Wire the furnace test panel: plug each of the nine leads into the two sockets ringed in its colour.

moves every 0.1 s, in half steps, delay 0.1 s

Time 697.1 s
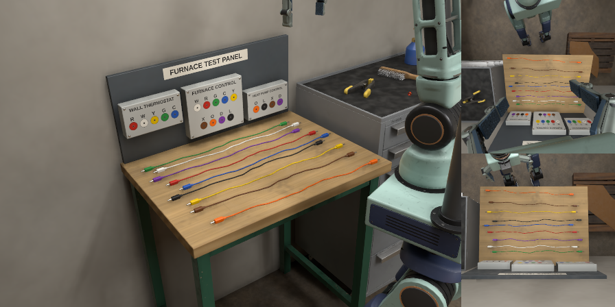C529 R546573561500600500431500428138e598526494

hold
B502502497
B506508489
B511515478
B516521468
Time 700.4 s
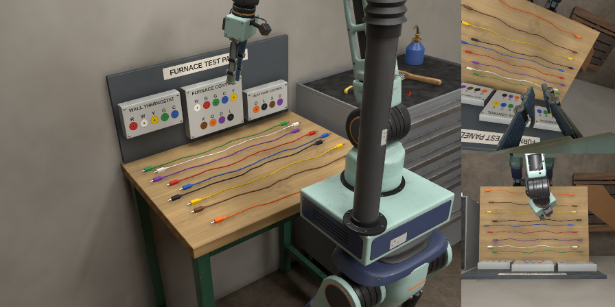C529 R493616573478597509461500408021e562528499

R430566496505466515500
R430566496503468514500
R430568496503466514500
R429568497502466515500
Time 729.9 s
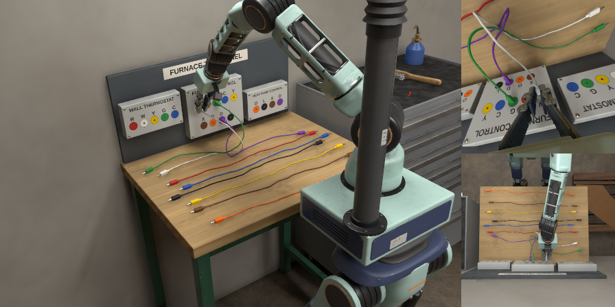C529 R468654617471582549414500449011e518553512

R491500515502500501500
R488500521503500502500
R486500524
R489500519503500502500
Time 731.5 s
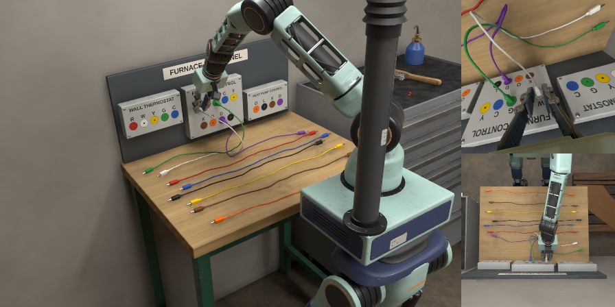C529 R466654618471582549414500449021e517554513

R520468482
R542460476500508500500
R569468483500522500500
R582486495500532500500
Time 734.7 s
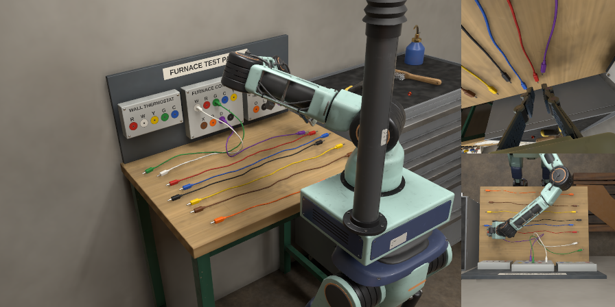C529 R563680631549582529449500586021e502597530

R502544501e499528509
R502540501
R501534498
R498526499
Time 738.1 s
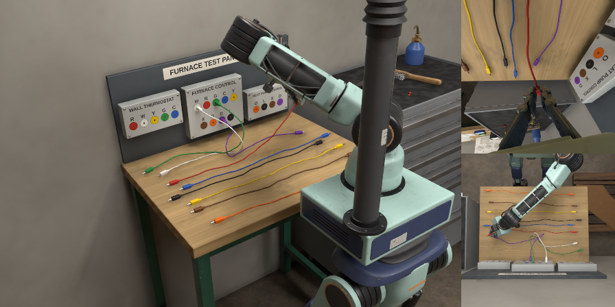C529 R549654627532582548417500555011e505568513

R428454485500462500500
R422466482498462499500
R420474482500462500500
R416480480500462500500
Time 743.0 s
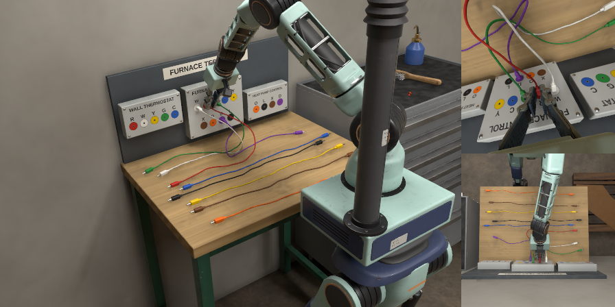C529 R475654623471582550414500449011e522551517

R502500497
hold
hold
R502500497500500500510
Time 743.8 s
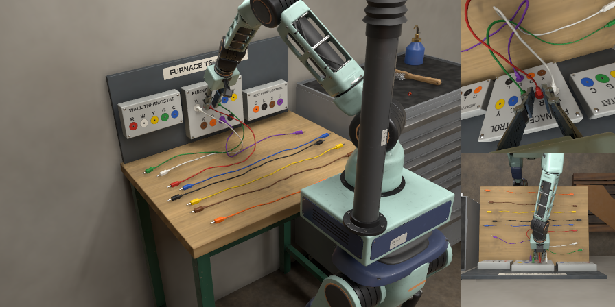C529 R476654622471582550414500449021e523551517

R522466478
R546458474500510500500
R574470477498526499500
R588492490498536499500e490488454
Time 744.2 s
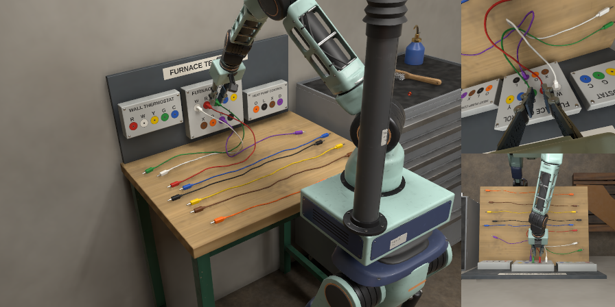C529 R486647617475582552410500457021e526545509

R591510501500538500500e480504467
R586520507500538500500e473514479
R584524508498538499500e464522486
R581524509499540497500e458528489
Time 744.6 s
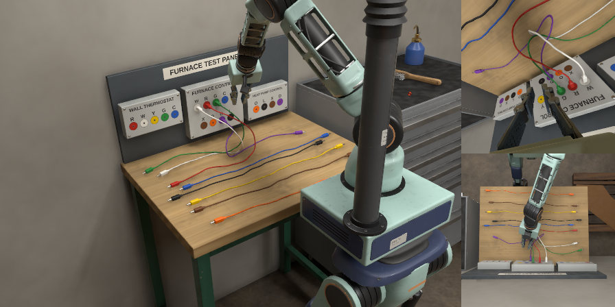C529 R505650618490582557401499484021e521546504

R577524508501540498500e457534493
R575526507501538498500
R574524509498538499500
R574524509498540499500
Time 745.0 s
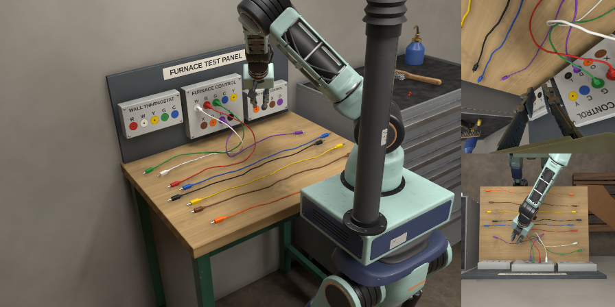C529 R522655620508582557401500514021e513554504

R572526508501538498500
R570526507501538498500
R575526507500538500500
R574528509500538500500
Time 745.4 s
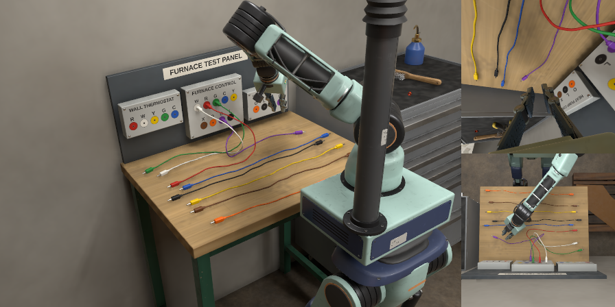C529 R538661621524582552409500542021e505565507

R574528509500538500500e472564532
R575530507500538500500
R575532507500538500500
R580536506498538499500
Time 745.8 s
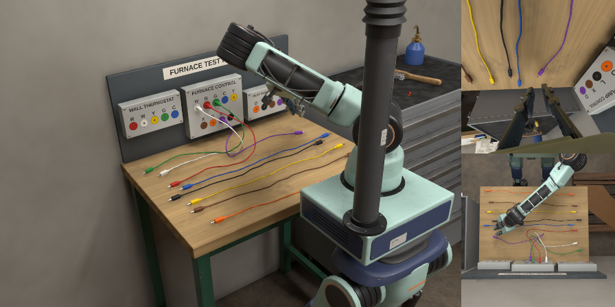C529 R555668623538582543426499567021e501578516

R582540507499538497500
R576544506501534498500
R568544503500526500500
R543530502500516500500
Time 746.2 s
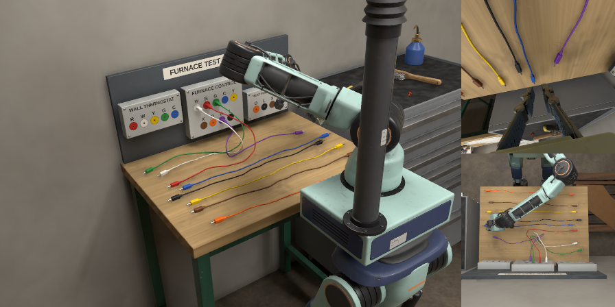C529 R571677624548582531445500583021e502589527

R521514501
hold
hold
hold
R500500500
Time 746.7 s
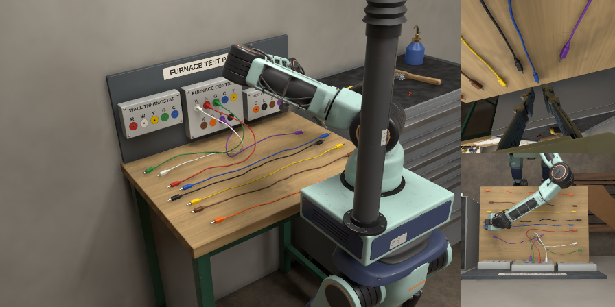C529 R574679624549582530447500585021e503591529

R500504500
R500518500
R500534500
R500544500502502501500
R500542500e498528508
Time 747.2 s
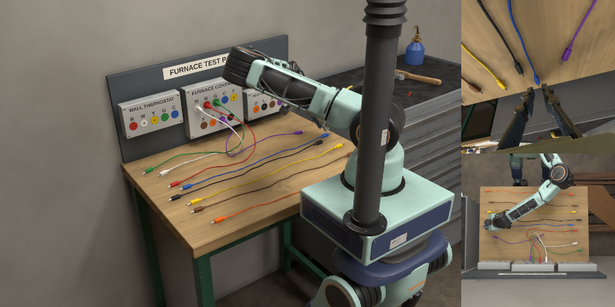C529 R574684624549582530447500585021e502594530

R500534500500500500500
R500524500
R500512500
hold
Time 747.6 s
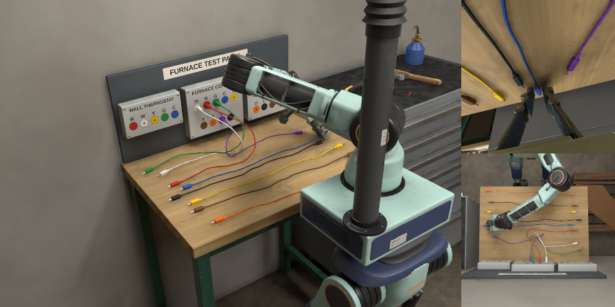C529 R574690624549582530448500585021e502598531

hold
R500508500499500502490
R500508500499500502490
R500508500500500500490
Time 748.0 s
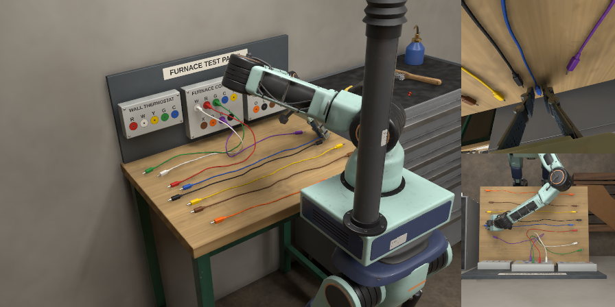C529 R574690624549582530448500585013e502598531

R499508502500500500487
hold
hold
hold
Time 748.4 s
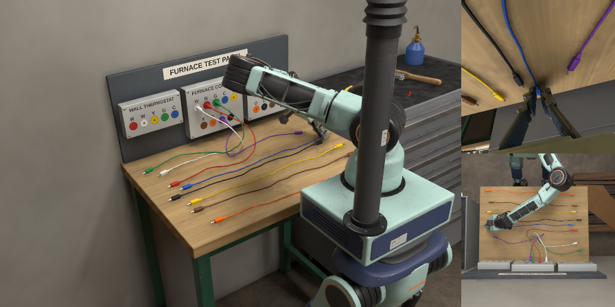C529 R574690624549582530448500585011e502598531

hold
R497492501499498502500
R494464499499492502500
R488432497500484500500
R478416498500472500500
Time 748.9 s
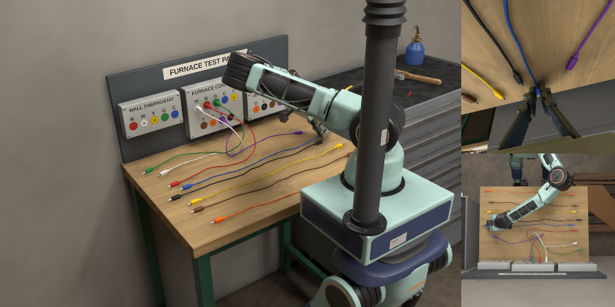C529 R573685624547582532444500583011e503590528

R469420500500466500500e512414461
R463426499500464500500
R454436496501464498500
R448446490500462500500
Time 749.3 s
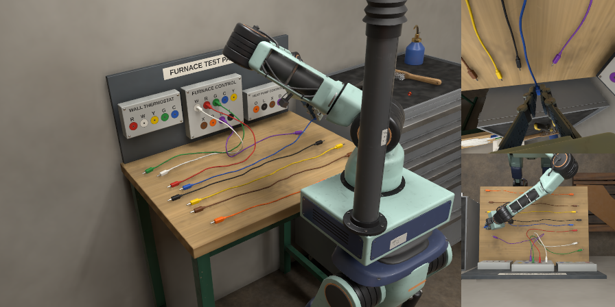C529 R565667624537582543425499566011e507571519

R441458486498462499500
R437468481498462499500
R433478479500464500500
R434482477500464500500
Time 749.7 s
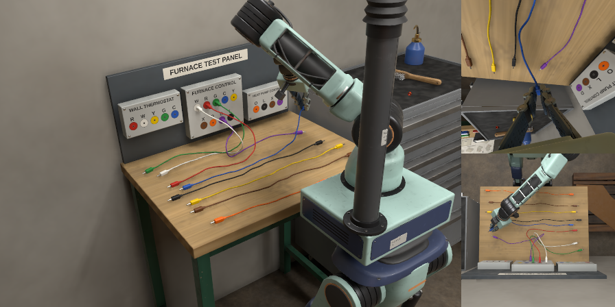C529 R552659620524582552409500541011e514555510

R434488477500462500500
R433492476499462502500
R434494477499464502500
R432494481499462502500
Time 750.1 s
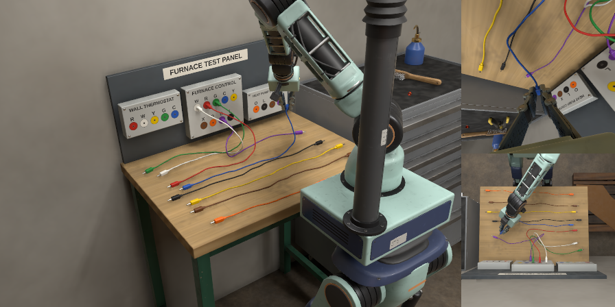C529 R537656615508582557401500514011e526544506

R428496487499462502500
R427494494500464500500
R422494502500462500500
R424496510499462502500
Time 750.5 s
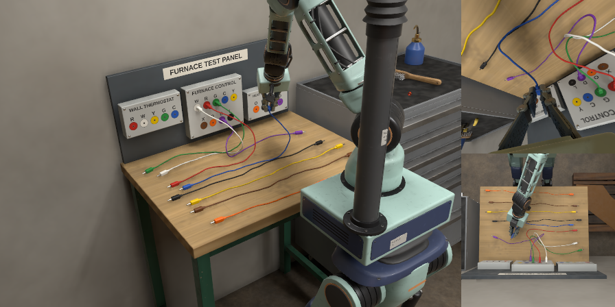C529 R521655613492582557401501486011e536539509

R424494522501462503500
R420494532501462503500
R426496538499466502500e508518549
R439500540499474502500e497524545
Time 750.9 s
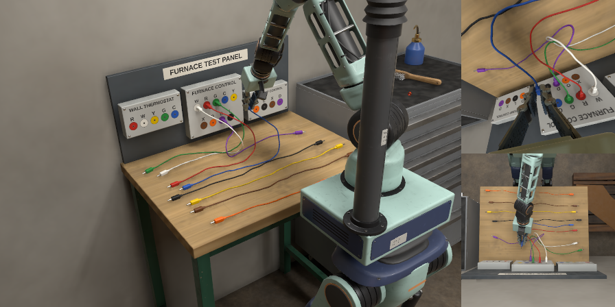C529 R504654618476582552409500458011e540541519

R458502531500484500500
R483500513
R496500502501498503500
hold
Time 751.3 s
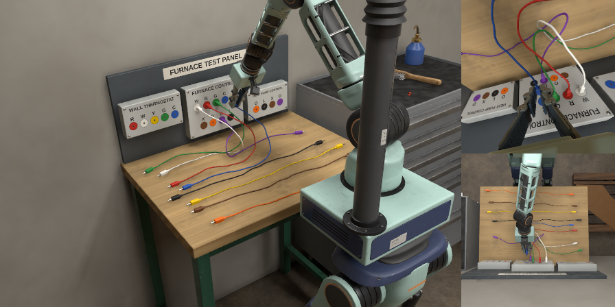C529 R497654624471582549414500449011e540543523

hold
hold
R495498509
R488498521
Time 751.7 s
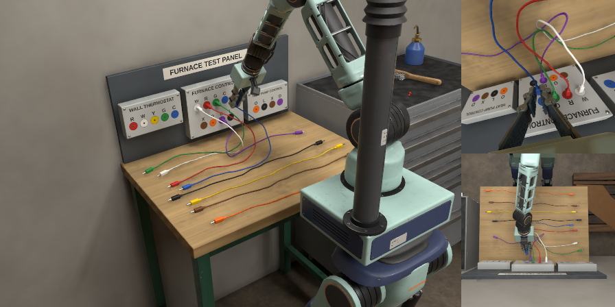C529 R497654624470582549414499449011e540544524

R484502523
R484502523
R489498519
R492498514
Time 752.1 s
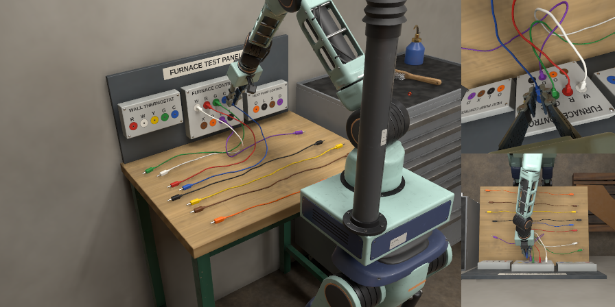C529 R494654629470582549414500449011e537547526

R493500512
R494500510
hold
hold
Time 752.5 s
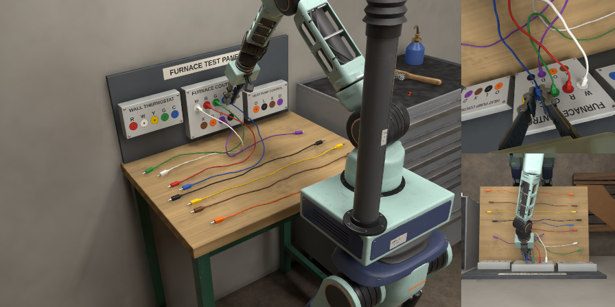C529 R493654631470582549414499449011e535548527

R494500510
R490500517503500499500
R487502522504500500500
R486500524
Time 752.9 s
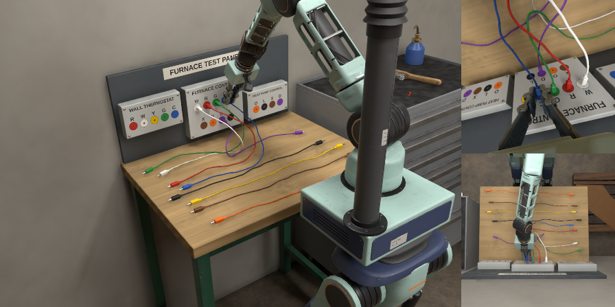C529 R492654632471582549414500449011e534549527

R486500524
hold
hold
R496500507
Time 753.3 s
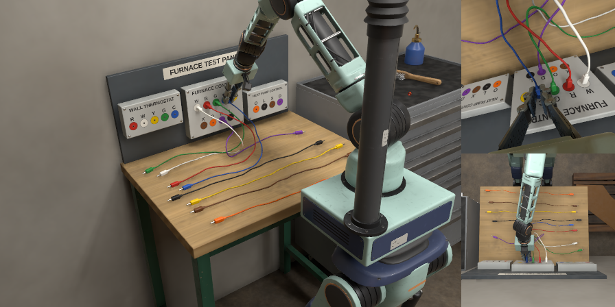C529 R491654633471582549414500449011e533550528

R501502498502502501500
R502500497
R502500497
hold
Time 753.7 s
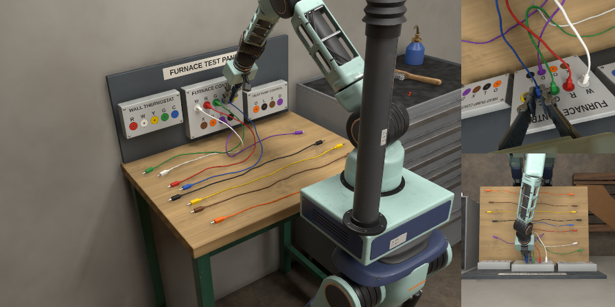C529 R491654633471582550414500449011e534549527

R502500497
R502500497498500499510
hold
hold
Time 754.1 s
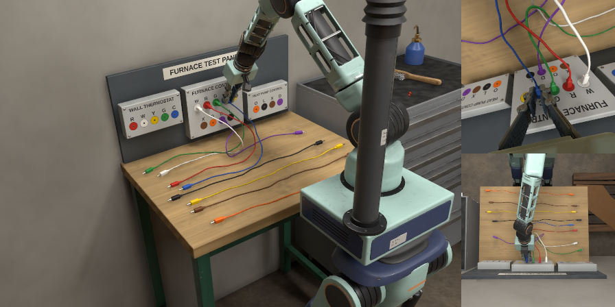C529 R491654633471582549414500449017e534549527

hold
R501496498
R511478486
R523462474500502500500
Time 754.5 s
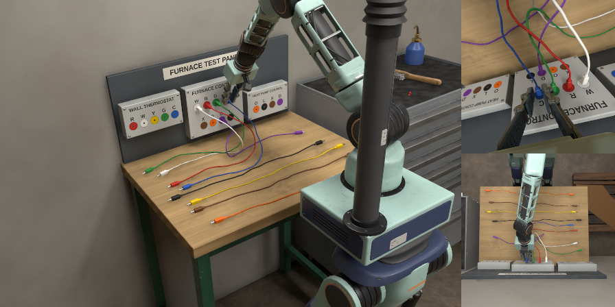C529 R492653632471582549414500449021e535548526

R536462475500514500500
R541476482500528500500
R545494492500536500500
R547510500500536500500
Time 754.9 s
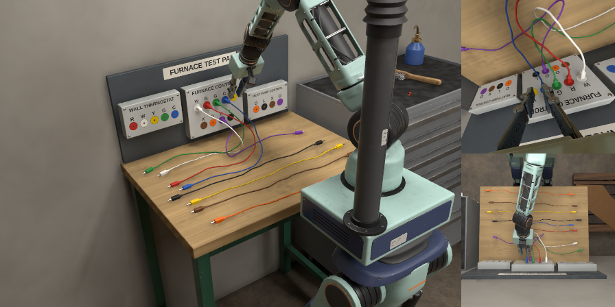C529 R500647627478582553408500462021e533544516

R544518505498536499500
R540520507498536499500
R535518507501536498500
R540520507501538498500
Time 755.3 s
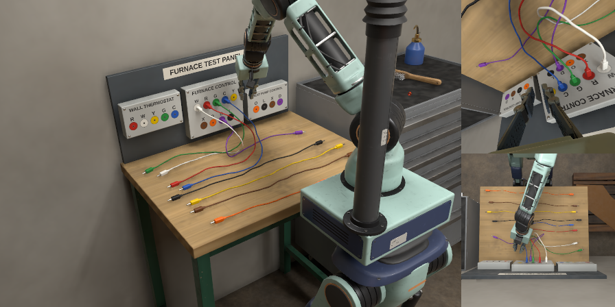C529 R509650628493582556401500488021e522549513

R538520506500536500500
R538520506500536500500e443552489
R535520507500536500500
R531518507501536498500
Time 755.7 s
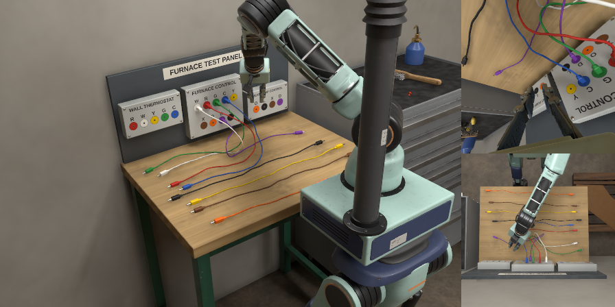C529 R518654630509582556401499516021e511560511

R535518507501536498500
R534520506501534498500
R535522504500536500500
R534520506500536500500
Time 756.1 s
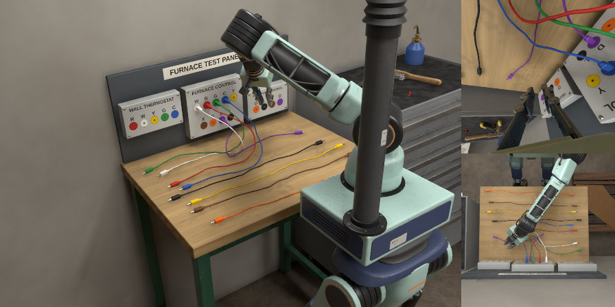C529 R525658631524582552409500542021e502572512

R535520507500536500500
R535522504500536500500
R534522506500534500500
R534522506498534499500
